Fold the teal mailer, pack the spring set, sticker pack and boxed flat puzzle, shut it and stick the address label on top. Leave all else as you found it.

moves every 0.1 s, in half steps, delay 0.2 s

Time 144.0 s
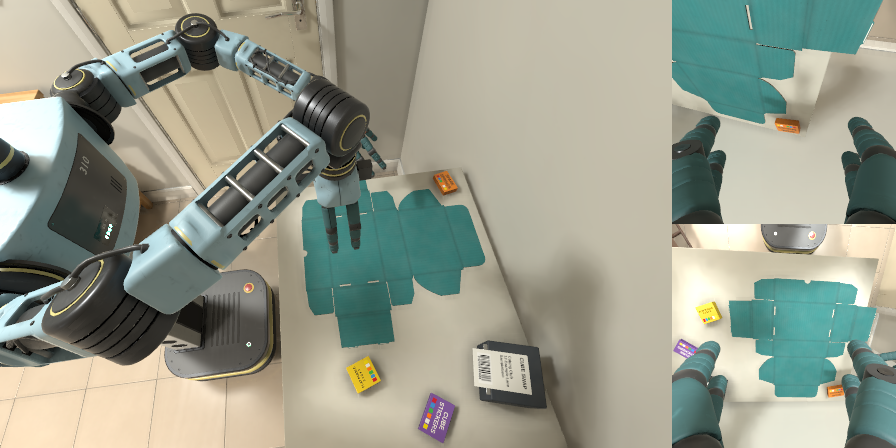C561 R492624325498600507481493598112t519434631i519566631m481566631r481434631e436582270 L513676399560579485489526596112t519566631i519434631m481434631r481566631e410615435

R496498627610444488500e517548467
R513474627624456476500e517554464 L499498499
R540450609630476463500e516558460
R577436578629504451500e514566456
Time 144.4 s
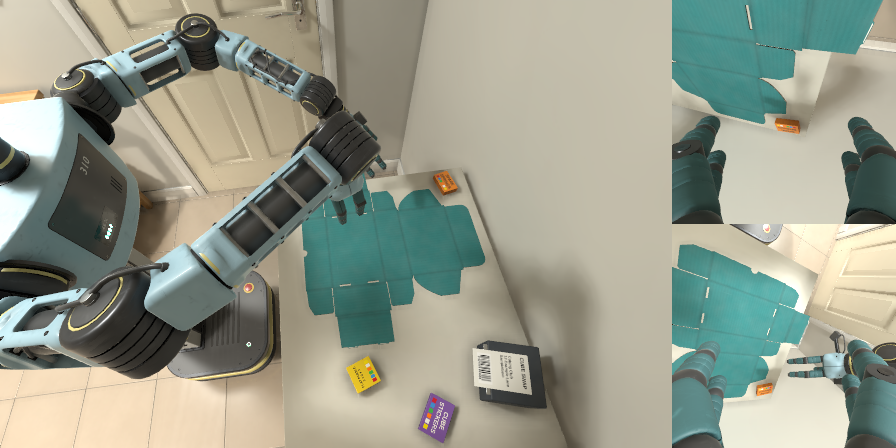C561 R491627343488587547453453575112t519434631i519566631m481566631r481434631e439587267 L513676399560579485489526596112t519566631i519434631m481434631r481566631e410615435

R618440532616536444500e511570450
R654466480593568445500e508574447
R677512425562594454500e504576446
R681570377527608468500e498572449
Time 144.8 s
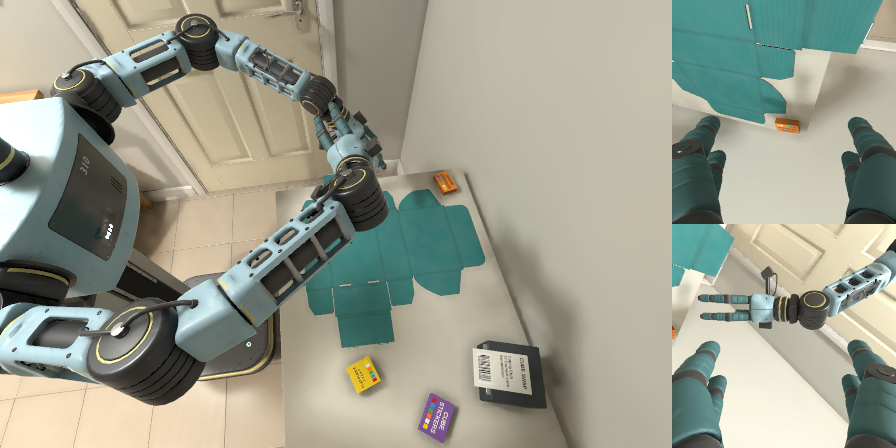C561 R501618360499537593434430527112t519434631i519566631m481566631r481434631e441596261 L513676399560579485489526596112t519566631i519434631m481434631r481566631e410615435

R661634343493610488500e494574451
R620688325464600510500e491568454
R568724322442584530500e490552458
R516738325428562548500e487552461
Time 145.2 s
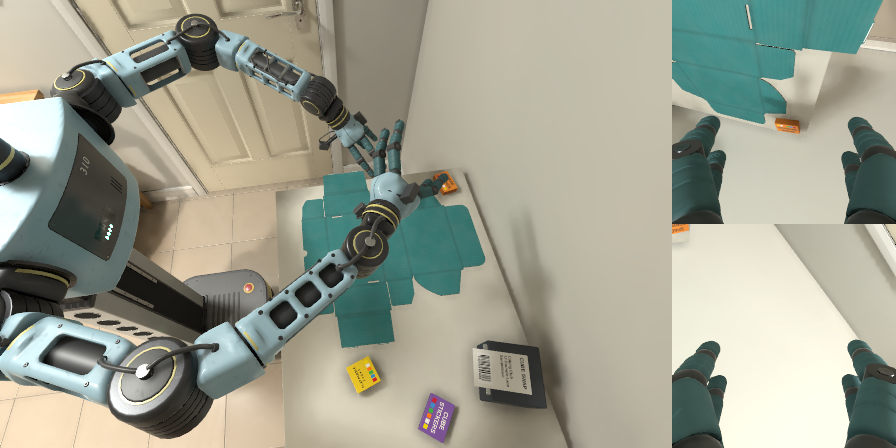C561 R531623345553508585438436545112t519434631i519566631m481566631r481434631e441607252 L513676399560579485489526596112t519566631i519434631m481434631r481566631e410615435

R468732341425542559500e485540464 Le504504493
R429710365431520564500e483532468
R412670395443506561500e485518475
R415624423456498550500e491514483
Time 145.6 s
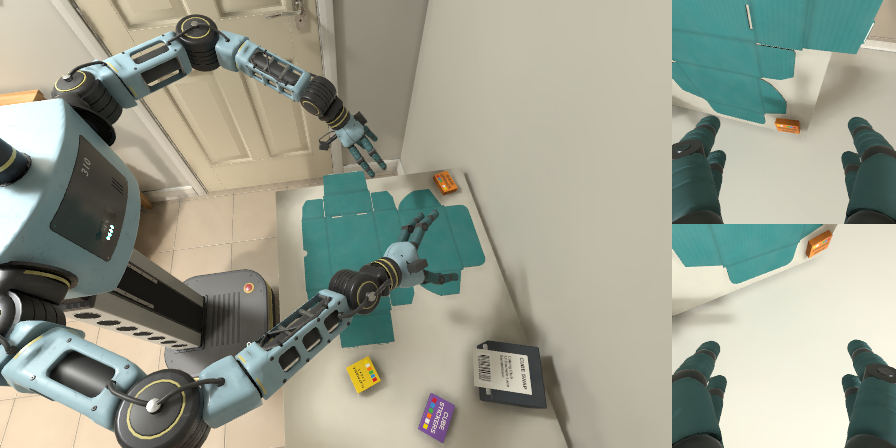C561 R539661316575545548475451584112t519434631i519566631m481566631r481434631e438616244 L513676398560579485489526596112t519566631i519434631m481434631r481566631e410616435

R439576448469496536500
R464536471
R483512486490498510500
hold
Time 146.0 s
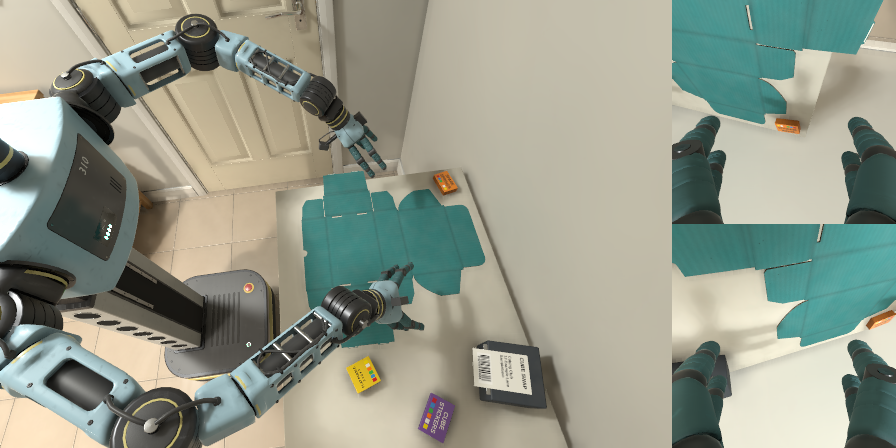C561 R528683302560574531488469594112t519434631i519566631m481566631r481434631e436619240 L513676398560579485489526596112t519566631i519434631m481434631r481566631e410615435

hold
hold
hold
hold
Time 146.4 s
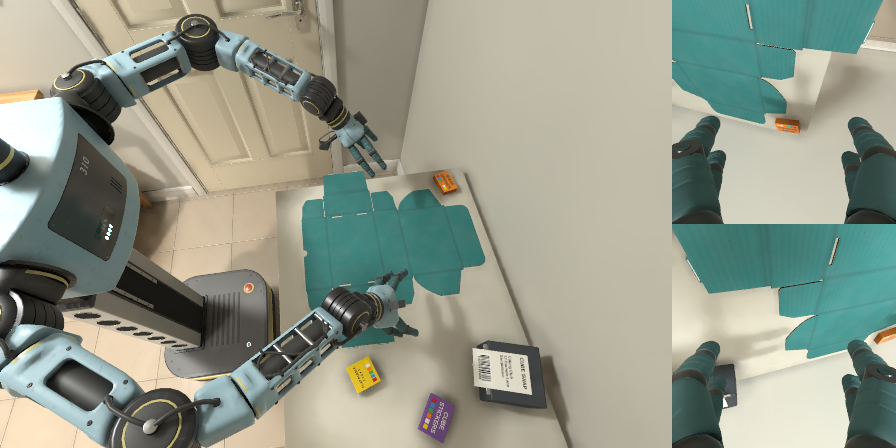C561 R525687299555579528489474596112t519434631i519566631m481566631r481434631e436618240 L513676398560579485489526596112t519566631i519434631m481434631r481566631e410615435

hold
R494496500
hold
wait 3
R500504500t500512500i500488500m500488500r500512500 L499508499t500488500i500512500m500512500r500488500
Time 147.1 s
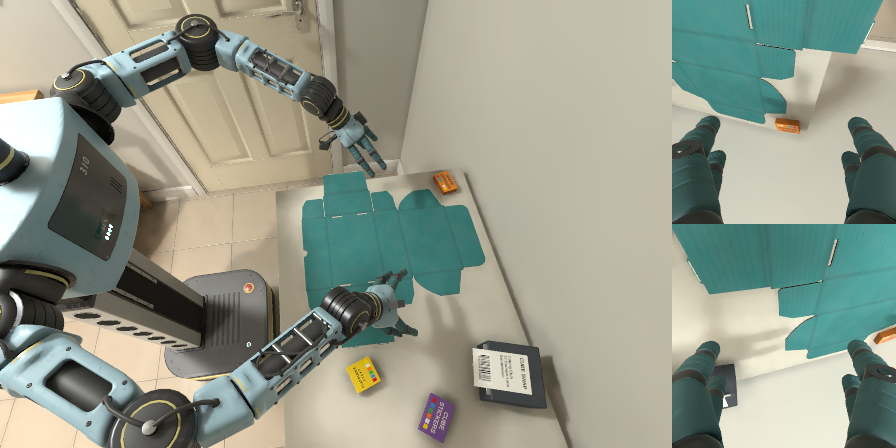C561 R524686299555579528489474596112t519434631i519566631m481566631r481434631e436618240 L513676398560579485489526596112t519566631i519434631m481434631r481566631e410615435

R500508500 L500518500
R503512500t500511500i500489500m500489500r500511500 L501526501t500489500i500511500m500511500r500489500
R503514500t500511499i500490499m500490499r500510499 L503526500t500489499i500510499m500510499r500490499
R503514500t500511500i500489500m500489500r500511500 L503526500t500489500i500511500m500511500r500489500
R503514500t500511500i500489500m500489500r500511500 L501528499t500489500i500511500m500511500r500489500
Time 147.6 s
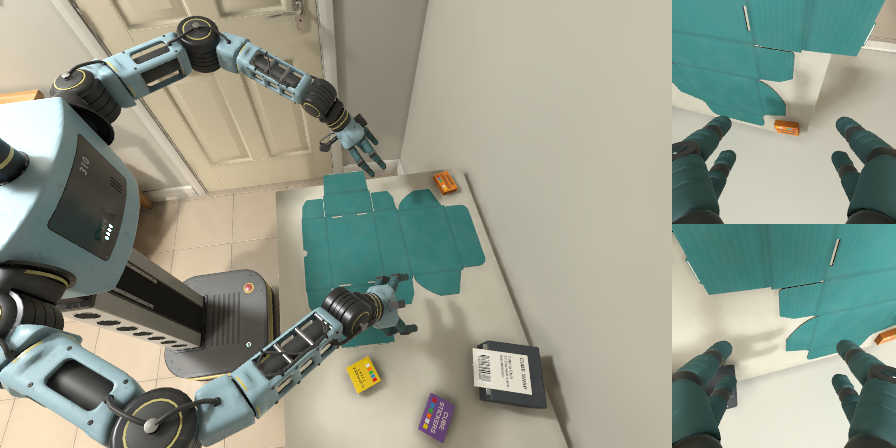C561 R525687299555579528489474596092t519446631i519555632m481555632r481445632e436619240 L513679399560579485489526596092t519554631i519445631m481445632r481555631e411616434

R501514501t500505500i500489500m500488500r500511500 L501528499501500501500t500495500i500512500m500512500r500488500
R501514501t500505500i500496500m500496500r500504500 L501526501t500495500i500504500m500504500r500496500
R501514501t500504500i500496500m500496500r500504500 L501526501t500495500i500504500m500504500r500496500
R501514499t500503500i500496500m500496500r500504500 L501526501t500497500i500505500m500505500r500495500
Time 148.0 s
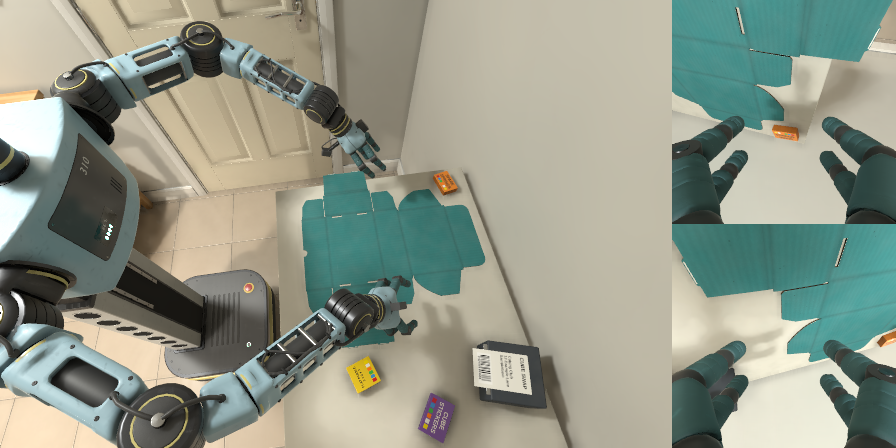C561 R526690299555579528489474596068t519458631i519542631m481542631r481458631e437620241 L514683398560579485489526596067t519542631i519458631m481458631r481542631e412618433

R503514500t500510499i500483498m500483498r500517498 L503528500t500490499i500517498m500517498r500483498
R503512500t500504499i500494499m500494499r500506499 L503528500t500496499i500506499m500506499r500494499
R503512500t500499500i500502500m500502500r500498500 L503528500t500501500i500497500m500497500r500503500
R501512501 L501526499
